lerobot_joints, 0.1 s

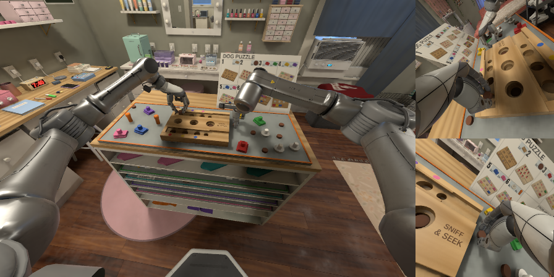R joints 75 47 -63 94 -130 81 -110, 693 -111 890, 4 -1 -100, 99 -13 4, 16, tips 16 32 135, 26 65 136, 7 65 136, -11 43 71. L joints 66 46 -42 80 96 -75 -35, 742 176 926, 2 -4 -100, -26 97 -4, 18, tips 16 -34 134, 27 -67 136, 7 -68 135, -11 -47 60. Torso joints 621. Camera 137 4 1323, 71 3 -70, 5 -100 0
{"right_j1.pos": 75.2, "right_j2.pos": 46.7, "right_j3.pos": -62.6, "right_j4.pos": 94.2, "right_j5.pos": -130.5, "right_j6.pos": 81.3, "right_j7.pos": -109.7, "right_grip.pos": 16, "right_thumb_x.pos": 15.5, "right_thumb_y.pos": 32.4, "right_thumb_z.pos": 134.6, "right_index_x.pos": 25.7, "right_index_y.pos": 65.2, "right_index_z.pos": 135.7, "right_middle_x.pos": 7.0, "right_middle_y.pos": 64.8, "right_middle_z.pos": 135.6, "right_ring_x.pos": -10.7, "right_ring_y.pos": 43.5, "right_ring_z.pos": 71.1, "left_j1.pos": 66.0, "left_j2.pos": 46.0, "left_j3.pos": -41.6, "left_j4.pos": 79.8, "left_j5.pos": 96.1, "left_j6.pos": -75.4, "left_j7.pos": -34.8, "left_grip.pos": 17, "left_thumb_x.pos": 15.8, "left_thumb_y.pos": -33.6, "left_thumb_z.pos": 133.9, "left_index_x.pos": 26.6, "left_index_y.pos": -67.0, "left_index_z.pos": 135.6, "left_middle_x.pos": 6.6, "left_middle_y.pos": -67.7, "left_middle_z.pos": 134.9, "left_ring_x.pos": -11.2, "left_ring_y.pos": -47.0, "left_ring_z.pos": 60.3, "t1.pos": 621.0}

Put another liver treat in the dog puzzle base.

{"right_j1.pos": 75.0, "right_j2.pos": 46.5, "right_j3.pos": -62.8, "right_j4.pos": 94.1, "right_j5.pos": -130.9, "right_j6.pos": 81.1, "right_j7.pos": -109.6, "right_grip.pos": 0, "right_thumb_x.pos": 17.5, "right_thumb_y.pos": 52.5, "right_thumb_z.pos": 127.6, "right_index_x.pos": 23.9, "right_index_y.pos": 56.6, "right_index_z.pos": 131.9, "right_middle_x.pos": 6.0, "right_middle_y.pos": 56.1, "right_middle_z.pos": 131.1, "right_ring_x.pos": -10.7, "right_ring_y.pos": 43.5, "right_ring_z.pos": 68.1, "left_j1.pos": 66.0, "left_j2.pos": 45.9, "left_j3.pos": -41.6, "left_j4.pos": 79.6, "left_j5.pos": 96.1, "left_j6.pos": -75.5, "left_j7.pos": -34.8, "left_grip.pos": 25, "left_thumb_x.pos": 15.3, "left_thumb_y.pos": -28.0, "left_thumb_z.pos": 133.9, "left_index_x.pos": 26.6, "left_index_y.pos": -73.5, "left_index_z.pos": 135.6, "left_middle_x.pos": 6.6, "left_middle_y.pos": -73.7, "left_middle_z.pos": 134.9, "left_ring_x.pos": -11.2, "left_ring_y.pos": -46.0, "left_ring_z.pos": 62.4, "t1.pos": 620.6}
